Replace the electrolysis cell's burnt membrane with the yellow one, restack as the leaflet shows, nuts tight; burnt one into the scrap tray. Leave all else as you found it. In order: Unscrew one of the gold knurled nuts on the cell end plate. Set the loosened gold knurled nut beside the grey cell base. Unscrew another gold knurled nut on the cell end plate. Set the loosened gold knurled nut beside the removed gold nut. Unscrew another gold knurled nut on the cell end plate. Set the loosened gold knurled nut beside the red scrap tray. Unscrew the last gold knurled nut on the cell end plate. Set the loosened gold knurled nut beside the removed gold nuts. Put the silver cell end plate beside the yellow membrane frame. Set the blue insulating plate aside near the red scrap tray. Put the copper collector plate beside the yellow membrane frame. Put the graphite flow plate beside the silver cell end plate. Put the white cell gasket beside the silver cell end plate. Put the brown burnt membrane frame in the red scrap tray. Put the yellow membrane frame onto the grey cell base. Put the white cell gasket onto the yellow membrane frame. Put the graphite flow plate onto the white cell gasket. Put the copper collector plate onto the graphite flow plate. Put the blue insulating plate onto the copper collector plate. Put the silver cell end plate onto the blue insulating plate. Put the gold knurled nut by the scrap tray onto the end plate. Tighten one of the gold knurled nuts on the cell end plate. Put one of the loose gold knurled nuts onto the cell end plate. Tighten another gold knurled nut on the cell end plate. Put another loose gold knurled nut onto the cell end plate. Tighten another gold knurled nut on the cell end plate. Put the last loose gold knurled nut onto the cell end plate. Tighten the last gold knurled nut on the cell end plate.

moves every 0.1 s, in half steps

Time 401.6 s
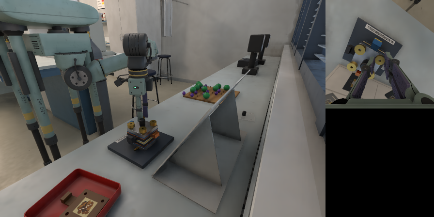C525 R482570383500600500513500599024e481524472

R500500500500536500500
hold
hold
R500500500500502500510
R500500500500502500507
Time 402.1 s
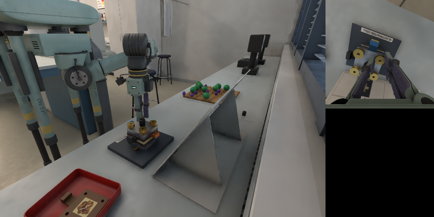C525 R481570383500600500528500596024e480522472

hold
hold
R500498500
R500486500
R500470500
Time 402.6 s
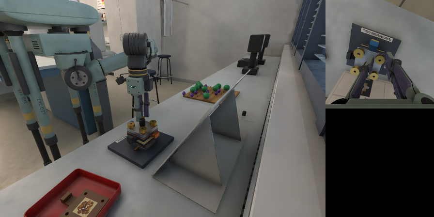C525 R482569383500600500529500596031e480522472

R498456500
R495450495500500500512e494466492
R475452482
R452454466500500500530
R431450451
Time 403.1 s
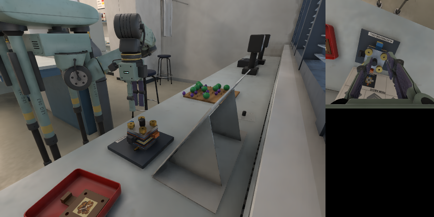C525 R476556379500600500529500596042e480513467

R418440440500500500534
R416438439
R421444444500500502521e513468417
R446462461e515492438
R472482479e506496466
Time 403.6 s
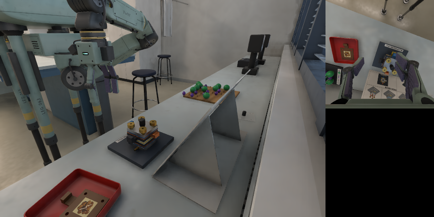C525 R456542364500600501529499596080e482502448

R489492493
hold
hold
hold
hold
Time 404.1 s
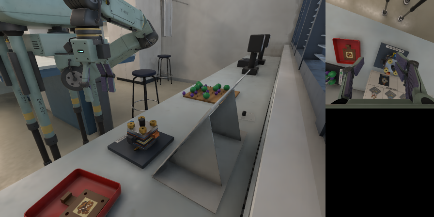C525 R454541364500600500529500596080e483501447

hold
hold
hold
hold
hold
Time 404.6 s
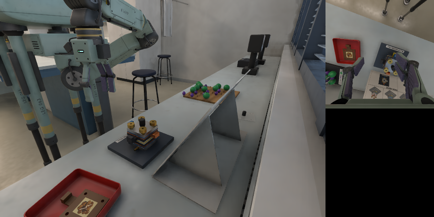C525 R454541364500600500529500596080e483501447

hold
hold
hold
hold
hold
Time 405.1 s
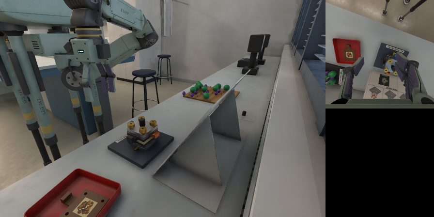C525 R454541364500600500529500596080e483501447

done
